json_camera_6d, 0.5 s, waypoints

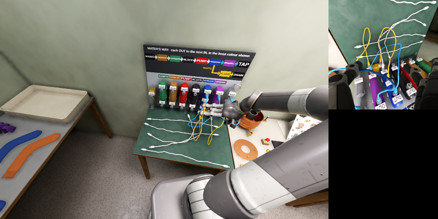R 343 55 846, -29 33 90, -90 -42 -13, 114, tips 0 -70 176, 30 124 157, 0 67 178, -30 123 159. Base. Head -8 48. Camera 1712, 0 -67 -74
{"arm": {"position": [0.343, 0.055, 0.846], "rotation": [-0.332, 0.844, -0.421, -0.898, -0.420, -0.133], "gripper": 0.114, "thumb": [0.000, -0.070, 0.176], "index": [0.030, 0.124, 0.157], "middle": [0.000, 0.067, 0.178], "ring": [-0.030, 0.123, 0.159]}, "base": [0.000, 0.000, 0.000], "head": [-0.141, 0.838]}

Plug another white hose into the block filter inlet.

{"arm": {"position": [0.343, 0.054, 0.844], "rotation": [-0.330, 0.845, -0.421, -0.898, -0.418, -0.135], "gripper": 0.113, "thumb": [0.000, -0.068, 0.176], "index": [0.030, 0.125, 0.157], "middle": [0.000, 0.068, 0.178], "ring": [-0.030, 0.125, 0.156]}, "base": [0.000, 0.000, 0.002], "head": [-0.141, 0.838]}
